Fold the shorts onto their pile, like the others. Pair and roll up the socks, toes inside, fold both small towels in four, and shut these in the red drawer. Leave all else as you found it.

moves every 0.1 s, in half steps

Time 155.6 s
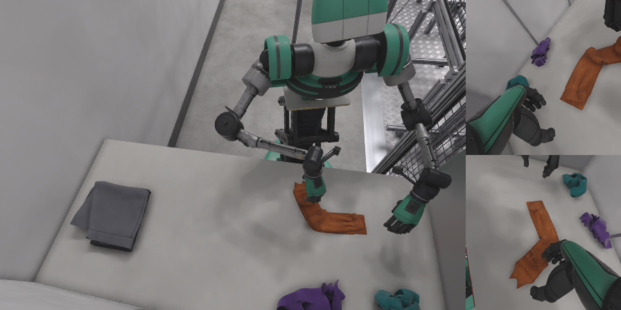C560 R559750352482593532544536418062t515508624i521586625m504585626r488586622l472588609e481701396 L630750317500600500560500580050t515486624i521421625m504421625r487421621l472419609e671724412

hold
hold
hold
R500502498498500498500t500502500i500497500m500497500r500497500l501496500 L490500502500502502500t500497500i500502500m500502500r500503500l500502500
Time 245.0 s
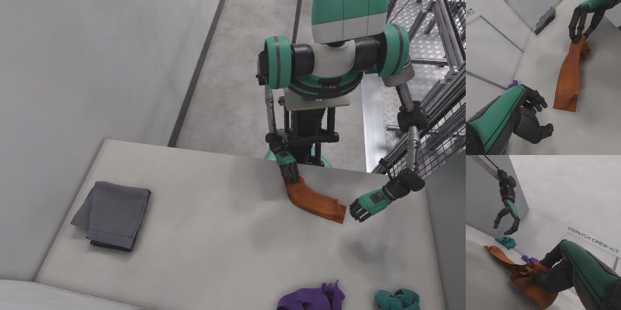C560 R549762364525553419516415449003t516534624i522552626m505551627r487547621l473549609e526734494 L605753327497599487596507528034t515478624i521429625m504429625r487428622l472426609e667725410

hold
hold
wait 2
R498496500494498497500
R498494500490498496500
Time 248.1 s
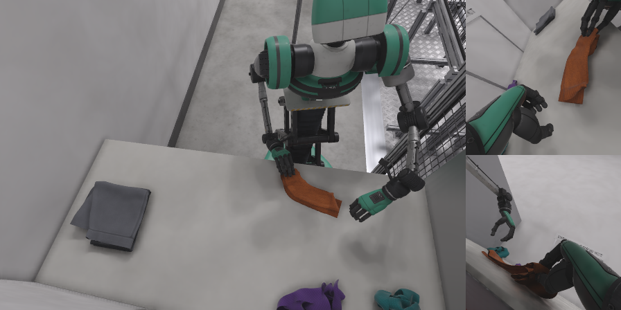C560 R546766375528538412511407464003t516534624i522553626m505551628r487547621l473549609e516731497 L605753327497599487596507528034t515478624i521429625m504429625r487428622l472426609e667725410

R496508516519500507500e465476517
R496508514521500507500e465476517
R496506514521500505500
R496506512521500505500
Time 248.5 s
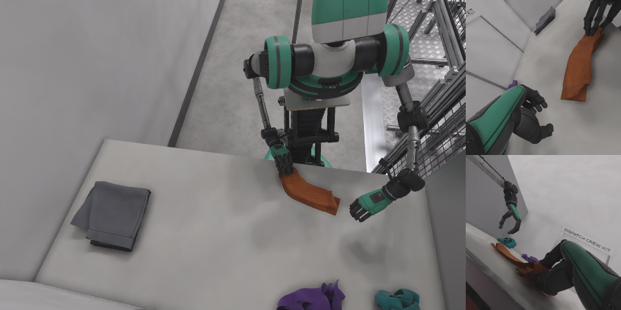C560 R545768378526552418516415451003t516534624i522552626m505551627r487547621l473549609e510726501 L605753327497599487596507528034t515478624i521429625m504429625r487428622l472426609e667725410

R499504508517500507500
R499504506514500504500
R499502504510500504500
hold
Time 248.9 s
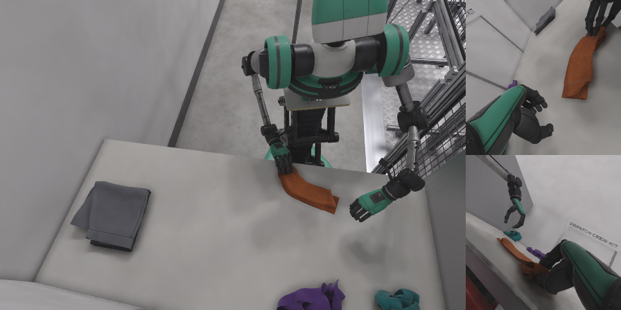C560 R544769380524561424518421442003t516533624i522552626m505551627r487547621l473549609e508723503 L605753327497599487596507528034t515478624i521429625m504429625r487428622l472426609e667725410

hold
hold
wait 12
R501500496 L502498498 B499500500
R503500492 L503498494 B497499500
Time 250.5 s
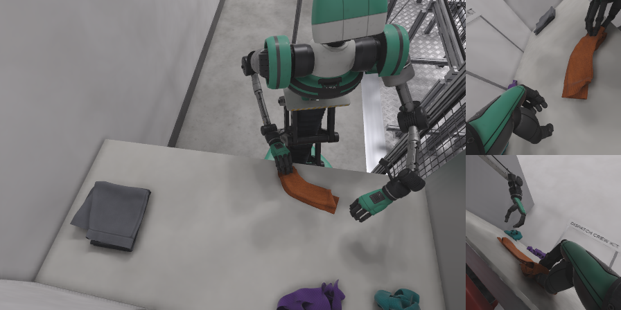C560 R544769380523561425519421442003t516533624i522552626m505551627r487547621l473549609e508723503 L605753327497599487596507528034t515478624i521429625m504429625r487428622l472426609e667725410

R505500491 L506500489 B495498500
R506500489 L506500487 B493496500
R507500483 L509498483 B491496500
R509500479 L509498479 B489495500
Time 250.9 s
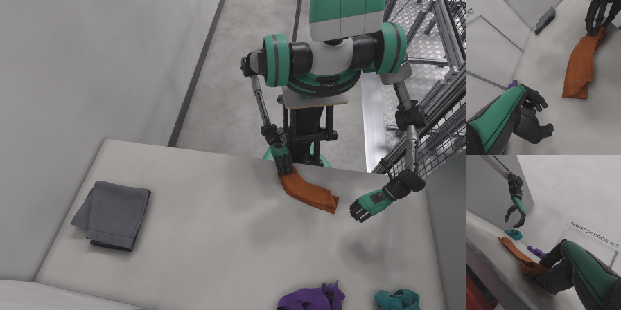C560 R544769380524561425519421442003t516533624i522552626m505551627r487547621l473549609e507726503 L605753327497599487596506527034t515478624i521429625m504429625r487428622l472426609e665724411

R512498478 L512498478 B488495500
R514498476 L514500476 B487494500
R514498474 L512498474 B486494500
R515500472 L515500472 B485494500
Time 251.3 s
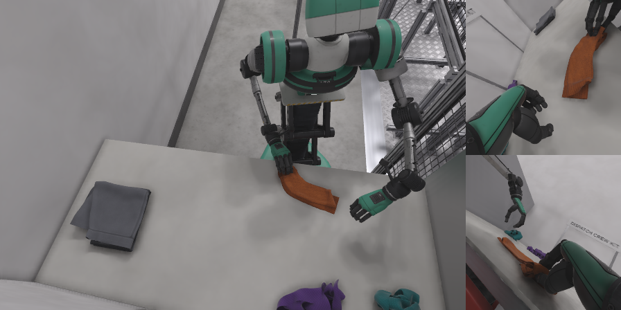C560 R545769380523561425519421442003t516533624i522552626m505551627r487547621l473549609e506730505 L605753327497599487596507527034t515478624i521429625m504429625r487428622l472426609e660722413

R513500472 L515500470 B485494500
R515498470 L515498470 B485493500
R515498470 L515498472 B485493500
R515500472 L515500472 B485494500
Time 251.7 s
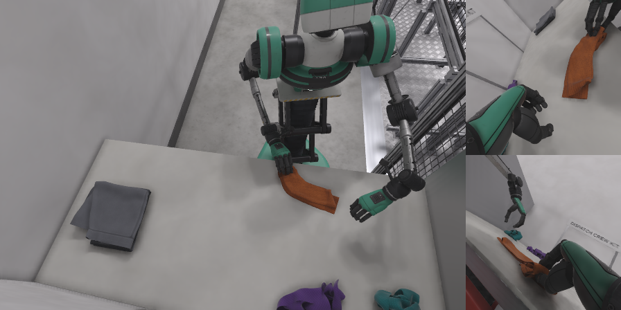C560 R544769379523561425519421442003t516533624i522552626m505551627r487547621l473549609e505734506 L605753327497599487596507527034t515478624i521429625m504429625r487428622l472426609e655719415

R512500476 L512500474 B486494500
R514498478 L512500476 B487494500
R511498479 L511498479 B489495500
R509500481 L509500481 B490496500
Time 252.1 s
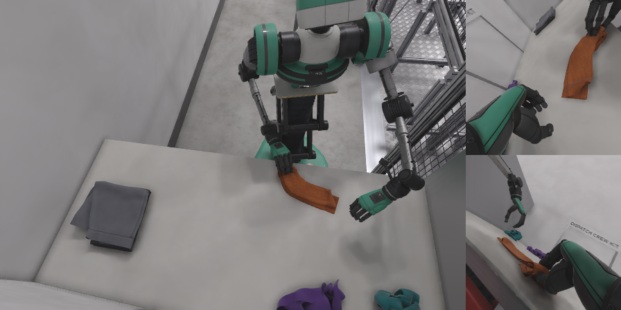C560 R544769380523561425519421442003t516533624i522552626m505551627r487547621l473549609e504737507 L605753327497599487596507528034t515478624i521429625m504429625r487428622l472426609e650716417

R509500483 L508500485 B492497500
R506500487 L506500489 B494498500
R503500492 L505498493 B496498500
L503500494
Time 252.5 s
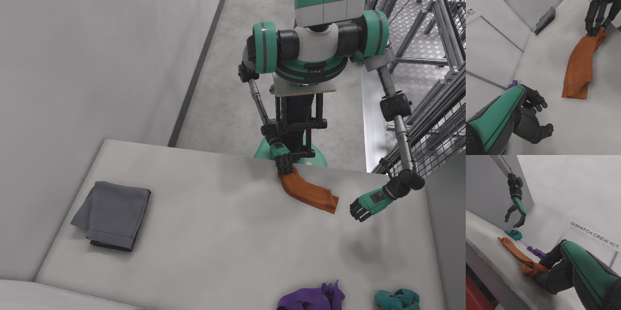C560 R544769380523561425519421442003t516533624i522552626m505551627r487547621l473549609e503739507 L605753327497599487596507528034t515478624i521429625m504429625r487428622l472426609e647714418

hold
hold
hold
hold
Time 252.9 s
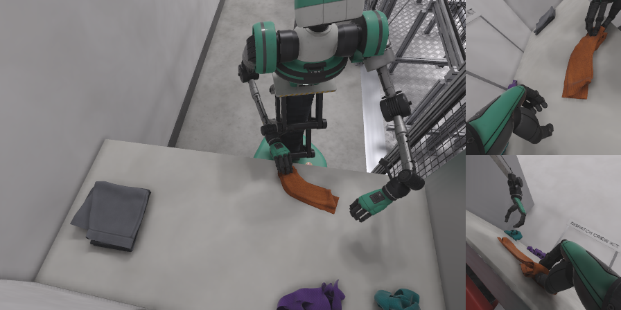C560 R544769380523561425519421442003t516533624i522552626m505551627r487547621l473549609e503739507 L605753327497599487596507528034t515478624i521429625m504429625r487428622l472426609e647714418

hold
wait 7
Ri496475488r500500501l499501500
Rt502526489i498486494m500495495r499507501l499506501
Rt500503498i499507499m499512500r499517501l498520501
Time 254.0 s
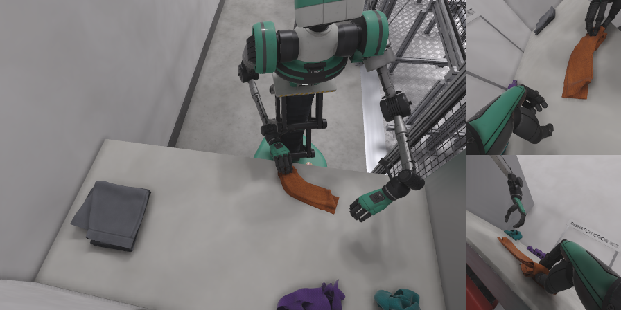C560 R544769380523561425519421442003t516533624i523552626m504552627r487549622l472550610e503739507 L605753327497599487596507528034t515478624i521429625m504429625r487428622l472426609e647714418

Rt499488500i499518500m500520498r500524500l498524500
Rt499484501i498519499r500519500l500517499
Rt499483501i498517498m500513498r501511499l501507499
Rt500494501i499507499m500505500l502504499
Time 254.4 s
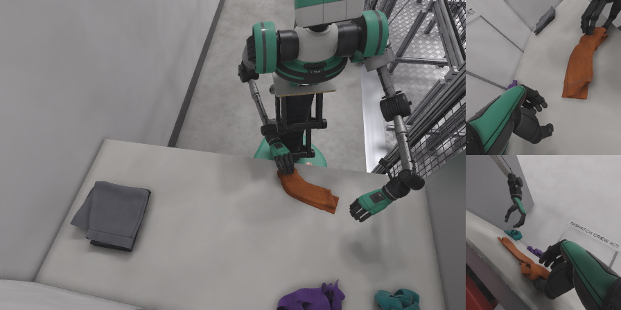C560 R544769380523561425519421442034t515522624i521572625m504571625r487572622l471573610e503739507 L605753327497599487596507528034t515478624i521429625m504429625r487428622l472426609e647714418

Ri500501500
Rt500497501
R500500500
R500496500
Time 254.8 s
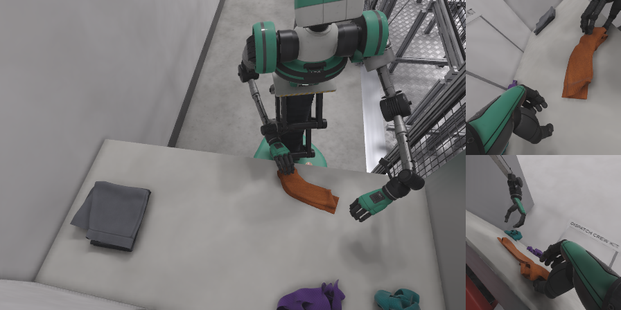C560 R544769380523561425519421442037t515522624i521574625m504574625r487574621l472576609e503739507 L605753327497599487596507528034t515478624i521429625m504429625r487428622l472426609e647714418

R500494500t500496500
R500492502
R499492504t500499500
R499492504t500501500
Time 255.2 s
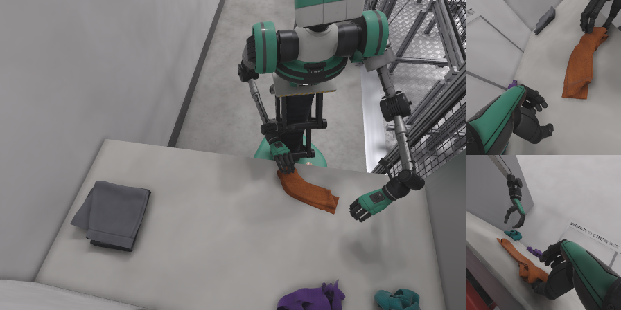C560 R544768380523561425519421441040t515518624i521573625m504574625r487574621l472576609e503738508 L605753327497599487596507528034t515478624i521429625m504429625r487428622l472426609e647714418

R497492506t500502500
R497492508
R496490510
R496488514
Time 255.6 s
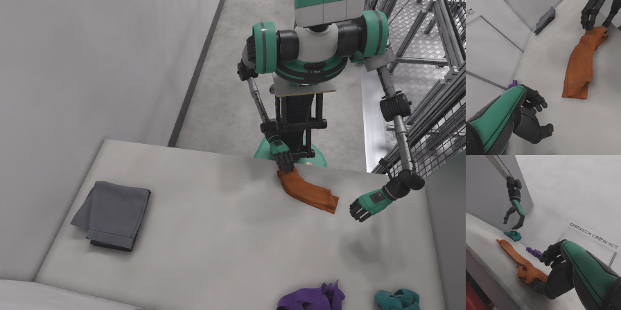C560 R544766382523561425519421441039t515520625i521573625m504574625r487574621l472576609e502737510 L605753327497599487596507528034t515478624i521429625m504429625r487428622l472426609e647714418

R495482519
R492478523504498503500
R493472519510496504500
R496470512515494506500
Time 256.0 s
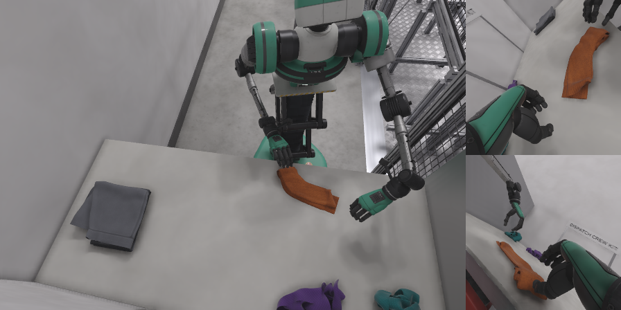C560 R542762386523564427521423439038t515520625i521573625m504574625r487574621l472576609e498734513 L605753327497599487596507528034t515478624i521429625m504429625r487428622l472426609e647714418

R503472496521492509500
R507476483526490512500
R511482471528490515500
R513490468528490515500
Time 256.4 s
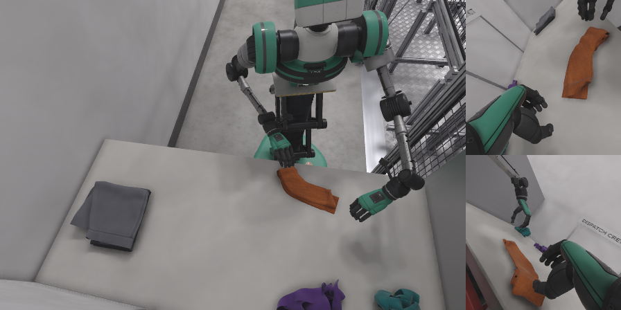C560 R543758384521577441530437429038t515520625i521573625m504573625r487574621l472576609e487735504 L605753327497599487596507528034t515478624i521429625m504429625r487428622l472426609e647714418

R515494466524490512500
R517494466523490510500
R519496467523490510500
R520498465524490512500
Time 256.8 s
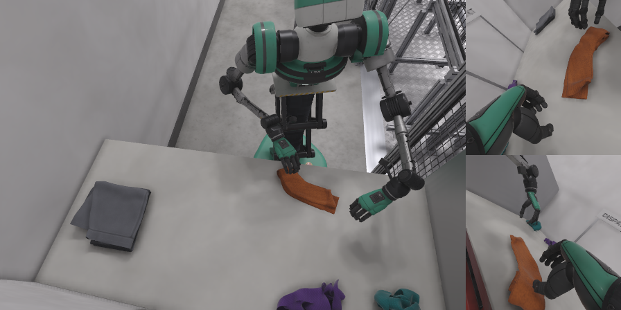C560 R547757377518588456540453421038t515520625i521573625m504573625r487574621l472576609e480739485 L605753327497599487596506528034t515478624i521429625m504429625r487428622l472426609e647714418

R518498464524490512500
R517496466526490512500
R517498470528490515500
R516500474528488515500
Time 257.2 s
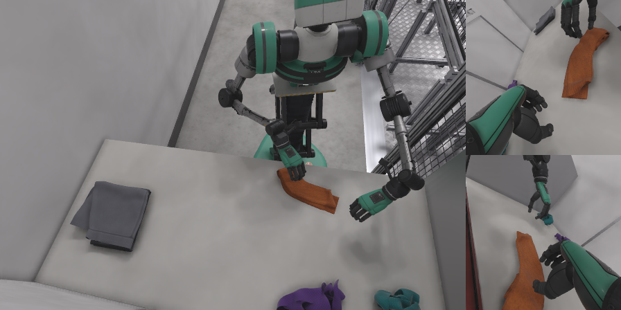C560 R550758371512596475549473417038t515520625i521573625m504573625r487574621l472576609e480741465 L605753327497599487596506528034t515478624i521429625m504429625r487428622l472426609e647714418

R516502478526490512500
R513502484523492510500
R508502489517494507500
R505500493511494506500
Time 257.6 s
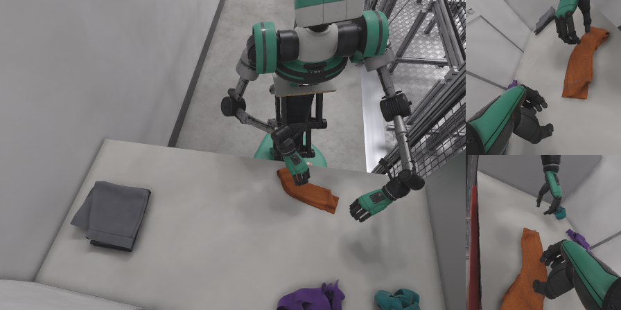C560 R552758368505600492555490417038t515520625i521573625m504573625r487574621l472576609e483740452 L605753327497599487596506528034t515478624i521429625m504429625r487428622l472426609e647714418

hold
hold
hold
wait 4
R500502502
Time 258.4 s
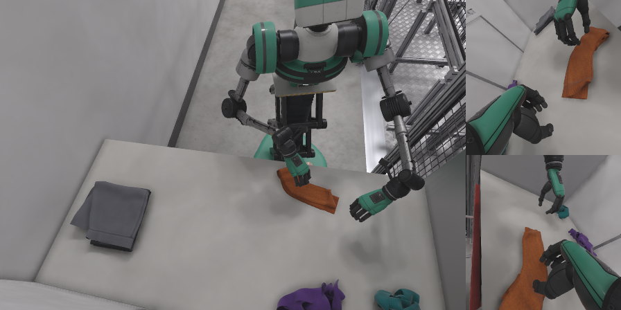C560 R552758367504600494557493418038t515520625i521573625m504573625r487574621l472576609e484739450 L605753327497599487596507528034t515478624i521429625m504429625r487428622l472426609e647714418

hold
R500500500
hold
Rr500501500l500501500
R496500501t500494500i500506500m500506500r500506500l500506500
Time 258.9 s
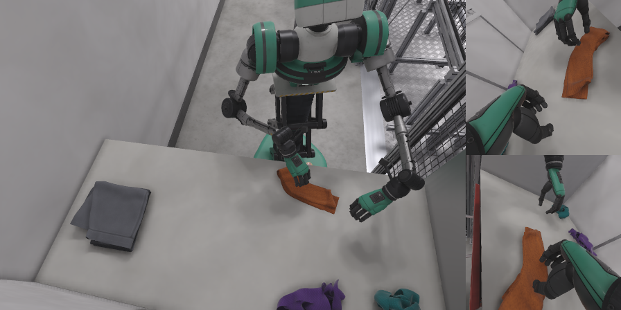C560 R552759367504600494557493418039t515520625i521574625m504574625r487574621l472576609e484739450 L605753327497599487596507528034t515478624i521429625m504429625r487428622l472426609e647714418

R491502503502500500500t500489500i500511500m500511500r500511500l500510500
R485504504504500503500
R481508503506502503500l500505500
R479512503506502503500
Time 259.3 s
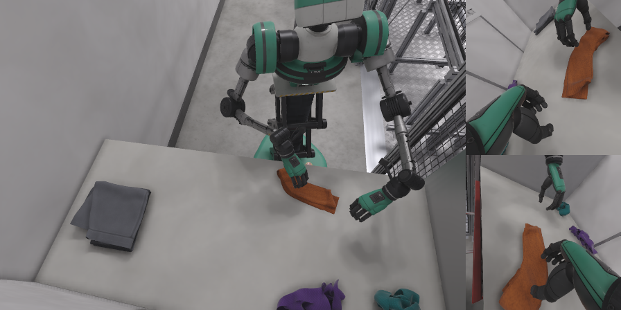C560 R549760368503600497556496417060t515509625i521584625m504584625r487584621l472586609e483739450 L605753327497599487596507528034t515478624i521429625m504429625r487428622l472426609e647714418

R481516503505500505500
R485518504507500505500
R491522503507500505500
R496524501
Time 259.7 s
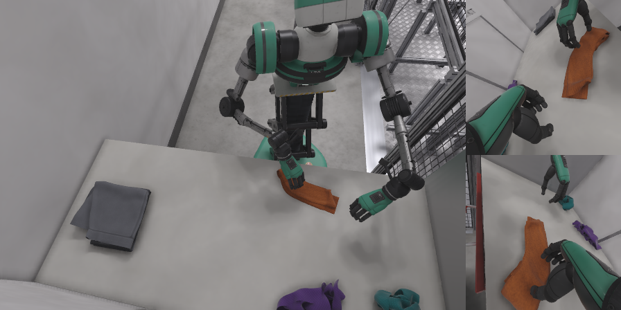C560 R546764369499600502556502417060t515509625i521584625m504584625r487585621l472587609e481738451 L605753327497599487596507528034t515478624i521429625m504429625r487428622l472426609e647714418

R498522500504500503500
R498516500504500503500
R500512500
R500508500
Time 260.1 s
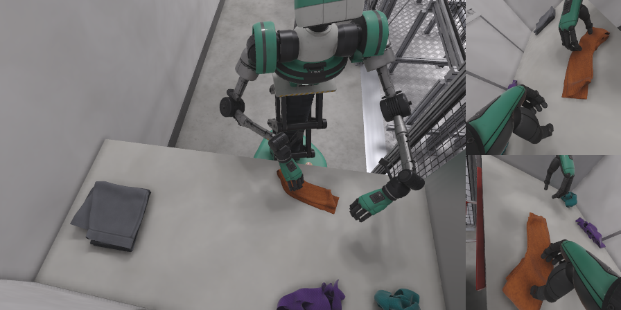C560 R546768369498600504556504417060t515509625i521584625m504584625r487585621l472587609e482739451 L605753327497599487596507528034t515478624i521429625m504429625r487428622l472426609e647714418

hold
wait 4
R500502500
R500506500
R500510500
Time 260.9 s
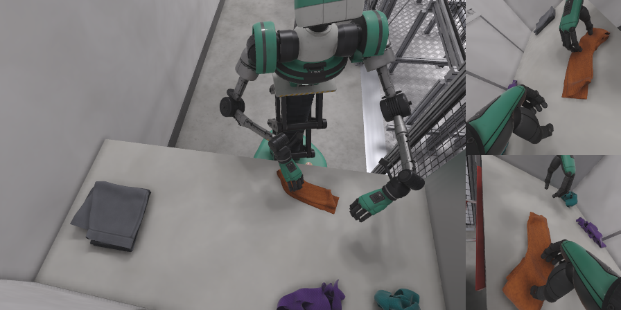C560 R546769369498600503556504417060t515509625i521584625m504584625r487585621l472587609e482739451 L605753327497599487596507528034t515478624i521429625m504429625r487428622l472426609e647714418

R500510502
R500508502
R500508500
R500508500
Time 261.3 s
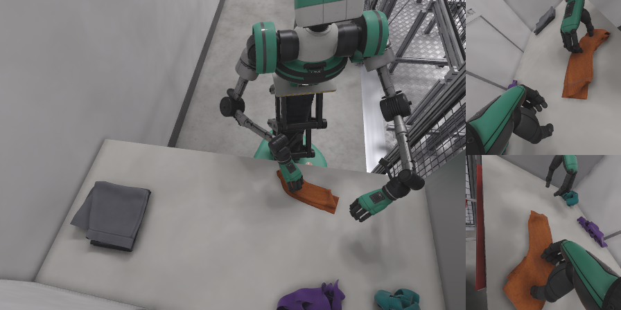C560 R546771369498600503556504417060t515509625i521584625m504584625r487585621l472587609e482739452 L605753327497599487596507528034t515478624i521429625m504429625r487428622l472426609e647714418

R500510502
R500510502
R500510500t500501500
R500508500
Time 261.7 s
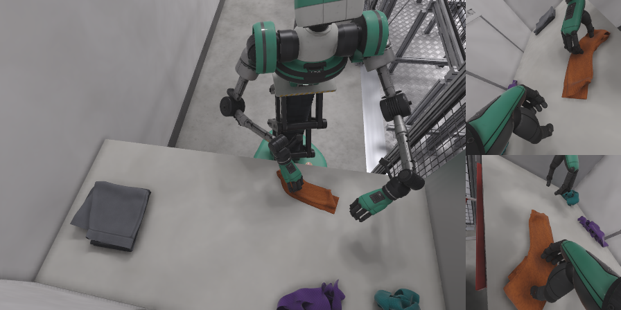C560 R546772369498600503556504417060t515509624i521584625m504584625r487585621l472587609e482739452 L605753327497599487596507528034t515478624i521429625m504429625r487428622l472426609e647714418

hold
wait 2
R500508502502498502500
R500510500506498503500
R500510500506498503500
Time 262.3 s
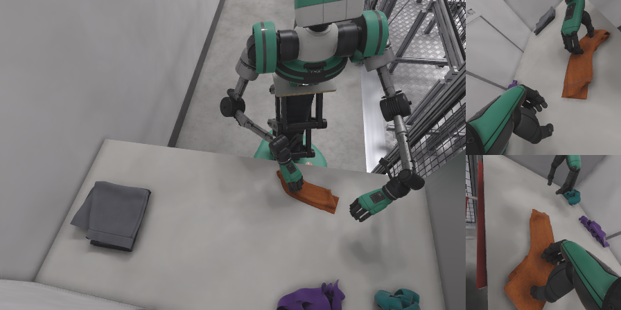C560 R546772369497600505557506418060t515509624i521584625m504584625r487585621l472587609e483739451 L605753327497599487596507528034t515478624i521429625m504429625r487428622l472426609e647714418

R500508500504500503500
Rt500502500
hold
R498510502
Rm499501500
hold
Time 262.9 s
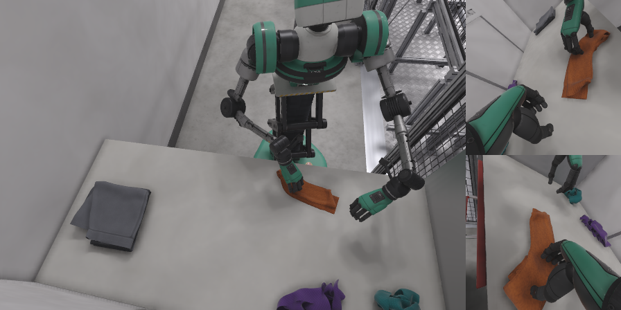C560 R546772369496600506557507418060t515509624i521584625m504584625r487585621l472587609e483739450 L605753327497599487596507528034t515478624i521429625m504429625r487428622l472426609e647714418

hold
Rm500501501
Rt500505500i500496500m500496501r500495500l500495500
R500508502i500495500m500495501
Rt500505500i500495500r500495500l500495500
R500508502t500505500i500495500m500495500r500495500l500495500
Rt500505500i500495500m500495500r500495500l500495500
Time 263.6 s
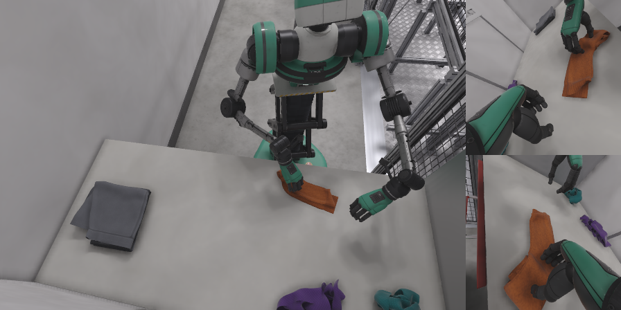C560 R546772369496600506557508418054t515511624i521580625m504580625r487579621l472581609e483739450 L605753327497599487596507528034t515478624i521429625m504429625r487428622l472426609e647714418

Rt500505500i500495500m500495500r500495500l500495500
Rt500505500i500495500m500495500r500495500l500495500
R500506500502500500500t500505500i500495500m500495500r500495500l500495500
Rt500506500i500495500m500495500r500495500l500495500
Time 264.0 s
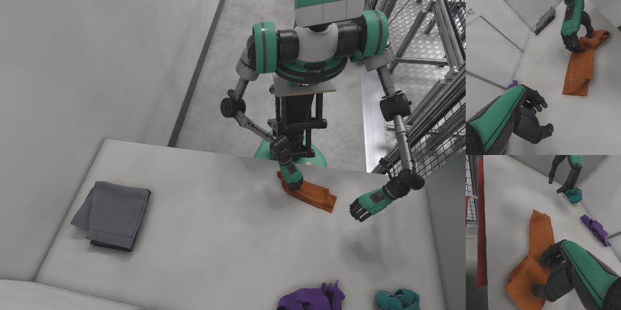C560 R546772369495600507557508418045t515513624i521574625m504573625r487572621l472573609e483739450 L605753327497599487596507527034t515478624i521429625m504429625r487428622l472426609e647714418

R500508500i500495500m500496500r500495500l500495500
Rt500506500i500495500m500496500r500495500l500495500
Rt500506500i500495500m500496500r500495500l500495500
R498506502t500507500i500495500m500496501r500495500l500495500
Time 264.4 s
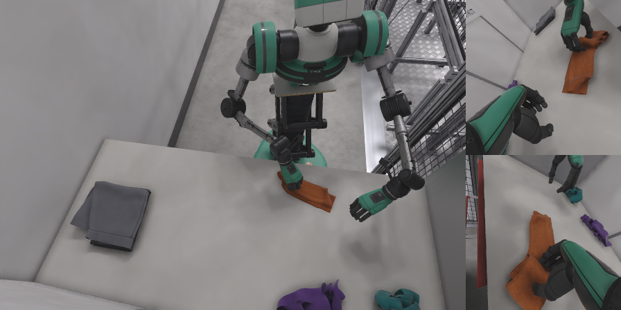C560 R546772369495600507556509418038t515515625i521568626m504567625r487566622l472567609e483739450 L605753327497599487596507527034t515478624i521429625m504429625r487428622l472426609e647714418

Rt500507500i500494500m500496501r500495500l501495500
Rt501508500i500494500m500495500r500495500l501495500
R500508500t500508500i500494500m500494500r500495500l500495500
Rt500505500i500493500m500494500r500495500l500495500
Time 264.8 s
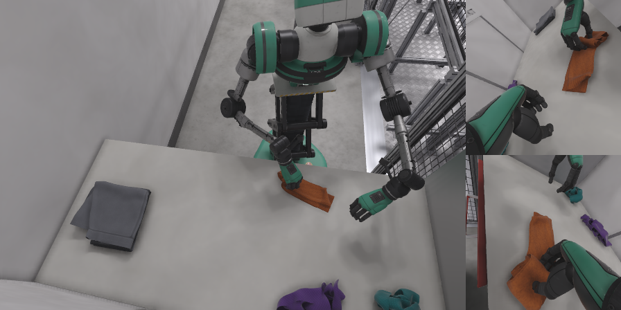C560 R545772369495600507556509418028t515518625i521562626m504561625r487560622l473561609e483739450 L605753327497599487596507528034t515478624i521429625m504429625r487428622l472426609e647714418

Rt500503499i500493499m500495500r500495500l500495500
R500506500i500493499m500494499r500495500l500495500
Ri500493500m500494500r500495500l500495500
Rm500495500r500495500l500495500
